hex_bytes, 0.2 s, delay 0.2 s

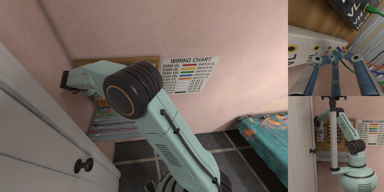R -331 424 505, -10 74 66, 12 67 -74, 0, tips 0 -2 143, 9 3 145, -9 3 146. Base. Head -25 43. Camera 1544, 0 69 73, 100 0 0

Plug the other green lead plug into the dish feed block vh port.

7EC7D58347F17FA7FDBEF800800800800800800800800800800800800800800
